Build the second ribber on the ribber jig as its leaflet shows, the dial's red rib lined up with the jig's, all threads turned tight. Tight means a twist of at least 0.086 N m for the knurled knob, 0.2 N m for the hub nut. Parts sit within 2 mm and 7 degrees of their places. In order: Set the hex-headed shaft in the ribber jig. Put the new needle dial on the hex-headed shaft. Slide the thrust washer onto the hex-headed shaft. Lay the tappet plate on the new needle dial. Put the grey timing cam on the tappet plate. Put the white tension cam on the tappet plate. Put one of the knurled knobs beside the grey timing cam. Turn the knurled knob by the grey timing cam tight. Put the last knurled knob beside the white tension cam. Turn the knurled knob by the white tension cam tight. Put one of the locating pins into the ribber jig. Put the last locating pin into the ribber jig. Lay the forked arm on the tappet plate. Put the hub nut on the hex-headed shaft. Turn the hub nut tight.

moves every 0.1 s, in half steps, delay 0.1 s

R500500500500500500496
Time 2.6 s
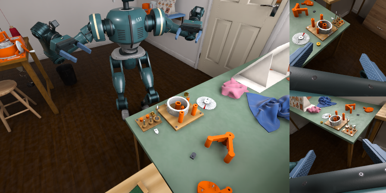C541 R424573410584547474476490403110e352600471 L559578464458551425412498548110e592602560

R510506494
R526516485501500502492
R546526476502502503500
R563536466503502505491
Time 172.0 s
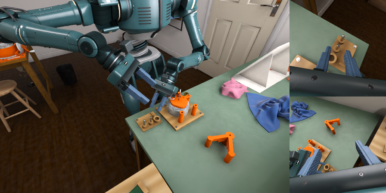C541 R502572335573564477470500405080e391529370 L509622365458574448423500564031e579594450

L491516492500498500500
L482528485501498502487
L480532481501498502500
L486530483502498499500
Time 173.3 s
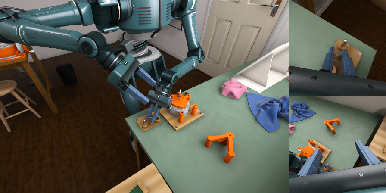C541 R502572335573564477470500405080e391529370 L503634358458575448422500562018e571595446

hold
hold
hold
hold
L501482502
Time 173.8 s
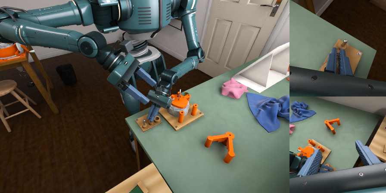C541 R502572335573564477470500405080e391529370 L503634358458575448422500562006e571595446

L501466502
L505456501
L516452504
L543448510
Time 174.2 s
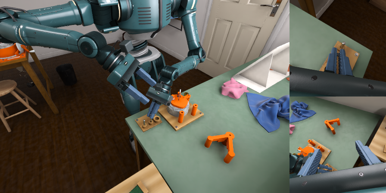C541 R502572335573564477470500405080e391529370 L503628359458575448422500562006e572595445

L565448516
L580450519
L588454521
L594472522
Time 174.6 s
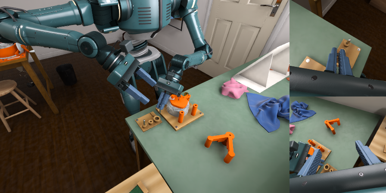C541 R502572335573564477470500405080e391529370 L516616362458575448422500562006e583591448

L598492522
L601502523
L601504523
L593510521
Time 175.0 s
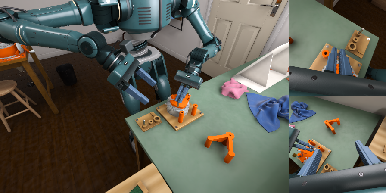C541 R502572335573564477470500405080e391529370 L537612367458574448422500562006e598586458

L584514518
L561514513
L542512508
L519508505
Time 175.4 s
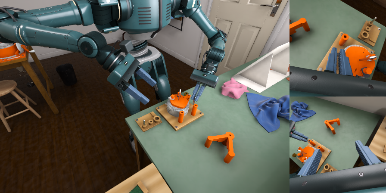C541 R502572335573564477470500405080e391529370 L555615371458574448422500562006e606580468

hold
L500500500
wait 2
L497498499
L496498498
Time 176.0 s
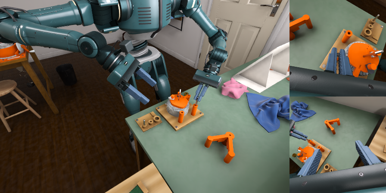C541 R502572335573564477470500405080e391529370 L558615371458574448422500562006e607580470

L496502498
L499508498
L500512500
L500510500
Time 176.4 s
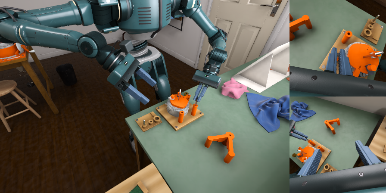C541 R502572335573564477470500405080e391529370 L557616371458574448422500562006e607580469

L500510500
L500510500
L500510500
L500510500
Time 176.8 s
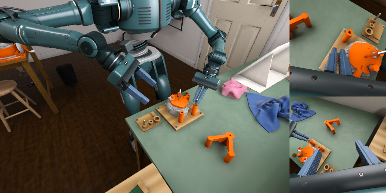C541 R502572335573564477470500405080e391529370 L557618371458574448422500562006e606581470

L500510500
L500510500
L500510500
L500510500
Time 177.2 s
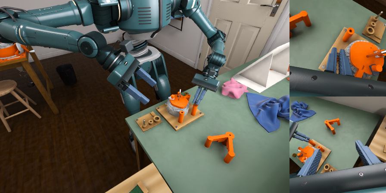C541 R502572335573564477470500405080e391529370 L557621371458574448422500562006e606581470

L500506500
hold
hold
L500502500500500500520
L500500500
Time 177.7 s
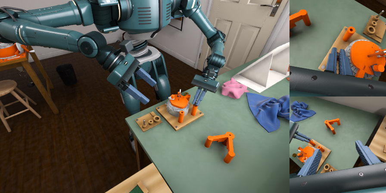C541 R502572335573564477470500405080e391529370 L557622371458574448422500562006e605581470

hold
hold
hold
hold
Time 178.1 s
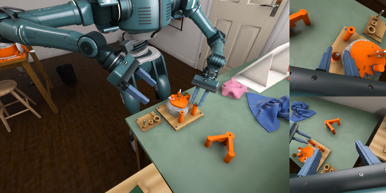C541 R502572335573564477470500405080e391529370 L557622371458574448422500562026e605582470

R501488497499500498500 L506490506
R501468495497498495500 L513472515
R499444491497498490500 L517454525
R499420487496496486500 L515440530
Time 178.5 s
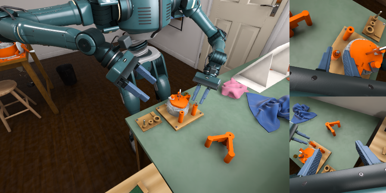C541 R502569335574563477471500404080e390528370 L559619372458574448422500562026e607580472

R499420487495496487500 L488436519498504501500
R500438488497498490500 L439440494498506504500
R500462493499498494500 L404456474496508505500
R500484496 L393478470496510505500
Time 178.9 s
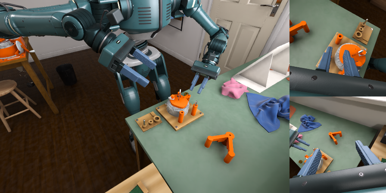C541 R502553332580555477473500404080e388527373 L552605374456573448423500564026e609577471

L390498469494510506503
L389516467494508506500
L389528467494508506500
L390536469494508506500
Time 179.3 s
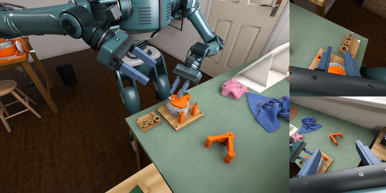C541 R502551332581555477473500404080e388527373 L528606367449569448428499570029e598585457

L399544473494508506500
L410554476496508505500
L428556479497506502500
L453544486497504502500
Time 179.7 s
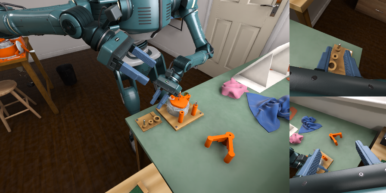C541 R502552332581555477473500404080e388527373 L506616361444565449433499574029e583592449

L475528493
L492514498
hold
hold
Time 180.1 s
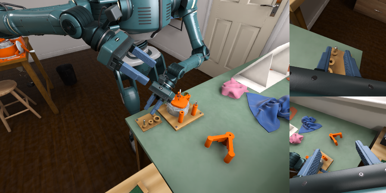C541 R502552332581555477473500404080e388527373 L501621360443564449434500575029e578593447

hold
L493516492500500500493
L487532485500500500489
L480538481
L481536483
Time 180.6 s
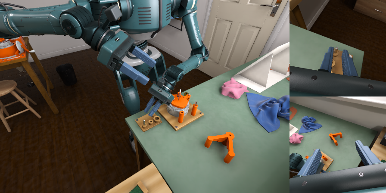C541 R502552332581555477473500404080e388527373 L500624359443564449434500575021e576594446

L485528486
L488520486
L489518488
L487516489
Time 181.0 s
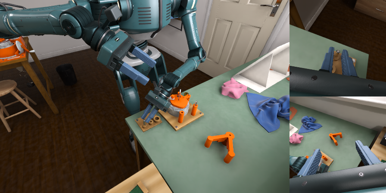C541 R502552332581555477473500404080e388527373 L496631355443565449434500575018e571594444

hold
hold
L500500500
L500500500500500500482
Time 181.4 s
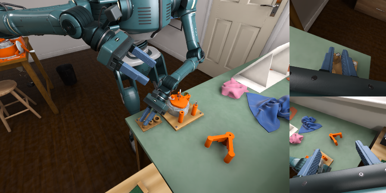C541 R502552332581554477473500404080e388527373 L495633354443564449434500575018e569594442

L500500500
hold
hold
hold
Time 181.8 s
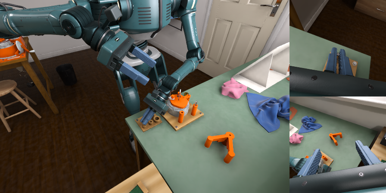C541 R502552332581554477473500404080e388527373 L495633354443564449434500575006e569594442

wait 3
L500484500
L503466501
L508454502
L520452502499504498500
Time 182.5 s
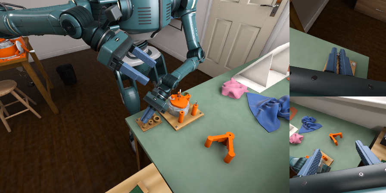C541 R502552332581554477473500404080e388527373 L495630354443564449434499575006e570594442

L545452506500512500500
L571456512500518500500
L587456515500520500500
L593454513501522502500
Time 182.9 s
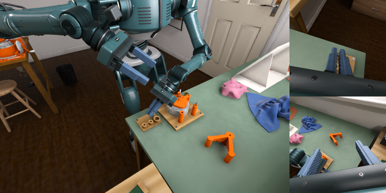C541 R502552332581554477473500404080e388527373 L504619355439565453439500579006e580590442

L594458515503524501500
L596466514502524499500
L589494514500522500500
L578520511500518500500
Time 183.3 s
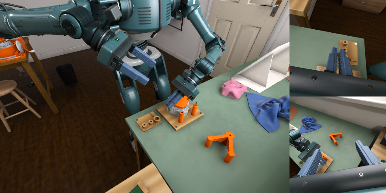C541 R502552332581554477473500404080e388527373 L525610358432565464453500588006e596581444

L560528507500512500500
L538524506500508500500
L518516503
hold
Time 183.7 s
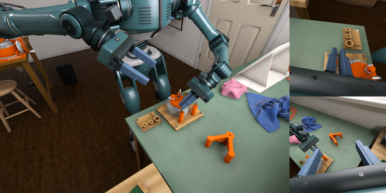C541 R502552332581554477473500404080e388527373 L538614360429564471462500593006e600579447

hold
hold
L497498499502500499500
L496496500
L496500500
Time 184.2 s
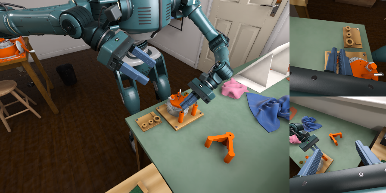C541 R502552332581554477473500404080e388527373 L538615360429564472463499593006e600579447

L497506499
L500510500
L500512500
L500512500
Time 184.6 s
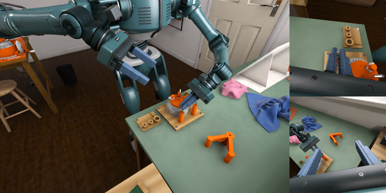C541 R502552332581554477473500404080e388527373 L538615360429564472463499593006e599579447

L502510499
L502510499
L500512500
L500512500500500500500
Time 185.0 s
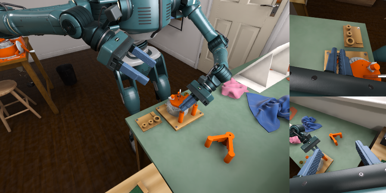C541 R502552332581554477473500404080e388527373 L538618360429564472463499593006e599580447

L500510500
L500510500
L500510500
L500506500
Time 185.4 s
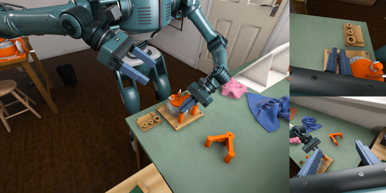C541 R502552332581554477473500404080e388527373 L538620360429564472463499593006e598581447

hold
hold
L500500500500500500520
hold
hold
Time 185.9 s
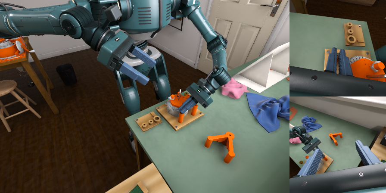C541 R502552332581554477473500404080e388527373 L538621360429564472463499593008e598581447

hold
hold
hold
L506494503
L518480508
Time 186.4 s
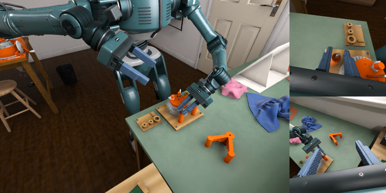C541 R502552332581554477473500404080e388527373 L538621360429564472463499593026e598581447

L532466512
L543456515
L555466499503494494506
L568496470508482482500
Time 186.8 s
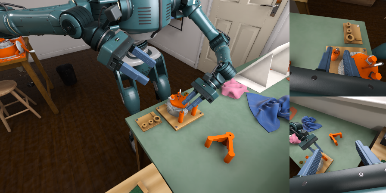C541 R502552332581554477473500404080e388527373 L542616362429564472463499593026e602578450

L578520446513474474510
L580532435516470472500
L583534432518468471507
L586536432518468471500
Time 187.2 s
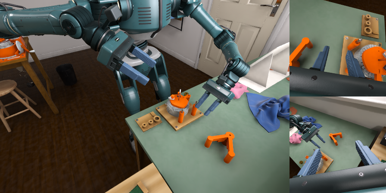C541 R502552332581555477473500404080e388527373 L560617353445577468447498585040e604572444

L580534435518470471506
L573532442518472476500
L561526453516476479503
L544518468513484486500
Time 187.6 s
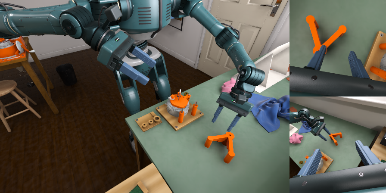C541 R502552332581555477473500404080e388527373 L577624339469590470429499571053e599565430

L526510481507490492500
hold
L502502499
hold
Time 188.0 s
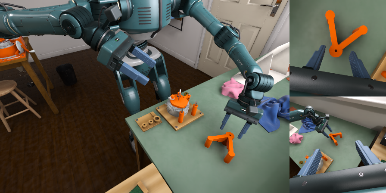C541 R502552332581555477473500404080e388527373 L583627335477594474424500565056e594562423

L500502500
L501510497502500499495
L500526493
L498532489
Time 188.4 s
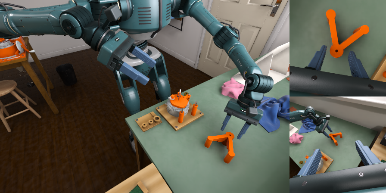C541 R502552332581554477473500404080e388527373 L584628335478594474424500565051e593562423

L499530494
L499520498
hold
L500502500
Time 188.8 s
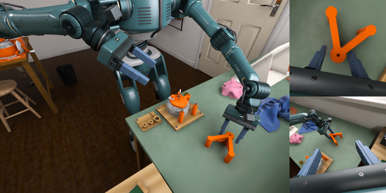C541 R502552332581555477473500404080e388527373 L583634334478594475424500565051e589563420

L500500500500498500460
L500500500500498500460
L500500500500500500460
L500500500500502500460
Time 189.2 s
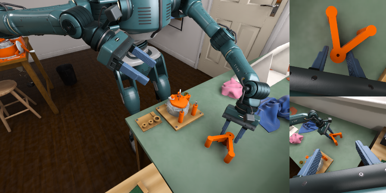C541 R502552332581554477473500404080e388527373 L583634334478594474423500564038e589563420

L500500500500500500466
hold
hold
hold
L495478503500492500500
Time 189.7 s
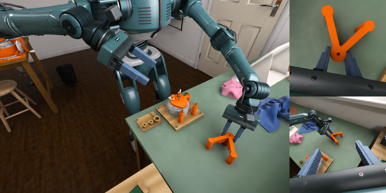C541 R502552332581554477473500404080e388527373 L583634334478594474423500564032e589563420

L487456510500482500500
L474442519500464500500e546506543
L464436530500446500500e539514544
L455426535500434500500e531510538
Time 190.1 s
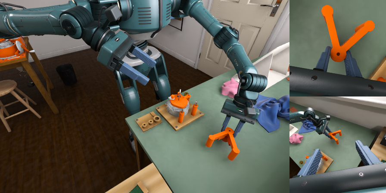C541 R502552332581554477473500404080e388527373 L582628335481594472417500556032e595564425

L450418538501428502500
L450414541501424502500
L449410543501420502500
L449412543500422500500
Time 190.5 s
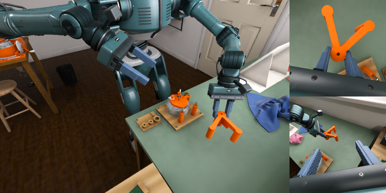C541 R502552332581554477473500404080e388527373 L571609344500594467400500503032e600564430

L450414541500424500500e475478461
L458428536503436501500e483462459
L469450527503454501500e490458467
L482472517503472501500e495470480
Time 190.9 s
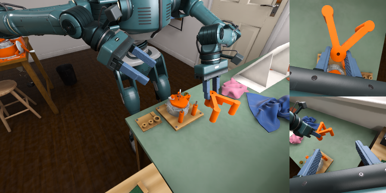C541 R502552332581554477473500404080e388527373 L560591352517594471413500450032e597560424

L491486508
L498496501500498500500
hold
hold
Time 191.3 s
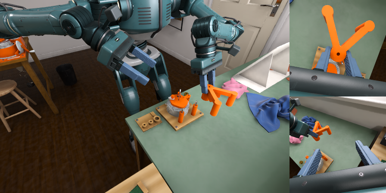C541 R502552332581555477473500404080e388527373 L558587355520594474420501440032e596556421

B496500500
B484500499
B469500498
L496496505 B456500498
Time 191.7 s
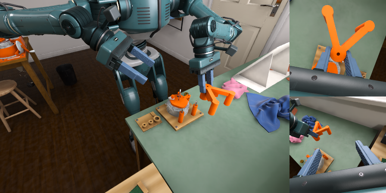C541 R500552335581555477473500404080e387527375 L556588358520595475420501440032e595556423

B448501498
B447501498
B454501498
B466500498
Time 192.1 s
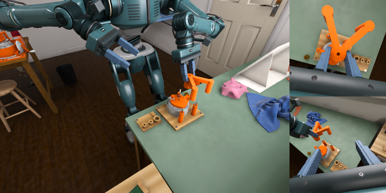C541 R487551355581554477472500404080e375527394 L543587377520594474420501441032e583556441

B483500499
hold
hold
hold
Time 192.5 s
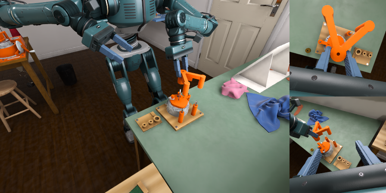C541 R483552360580554476472500404080e370527402 L540587382520594474419501441032e578556448

hold
hold
hold
L500502500
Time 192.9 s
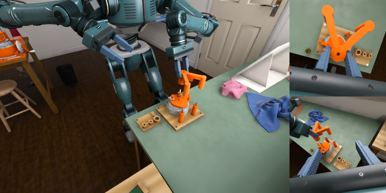C541 R484552360580554476472500404080e371527402 L540587382520594474419501441032e579556448

L498516501e505494501
L498530501e509492504
L500532500e506502506
L500528500e503506505
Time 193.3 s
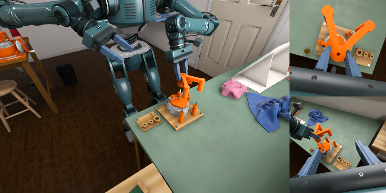C541 R483552360580554476472500404080e370527402 L540592382520594474419501441032e580555448

L501518502e502504503
Le501502502
hold
L500500500
